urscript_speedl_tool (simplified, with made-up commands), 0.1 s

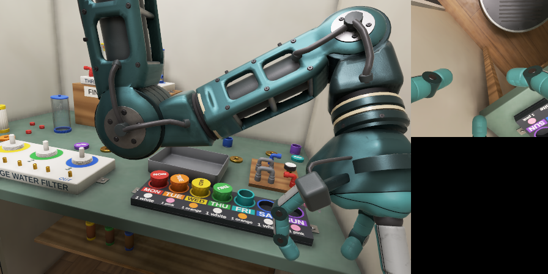R 162 208 212, 0 100 0, -10 0 100, 68, tips 0 -42 149, 37 21 150, -37 21 149. Base. Camera 317, 3 31 95, 100 -9 0

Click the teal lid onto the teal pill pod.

speedl(in_tool([-0.002, 0.005, -0.003, 0.00, 0.00, 0.00]), a=5)
rq_move(137)
set_thumb([0.000, 0.000, 0.000])
set_index([0.000, 0.000, 0.000])
set_middle([0.000, 0.000, 0.000])
set_base([0.008, 0.000, 0.04])
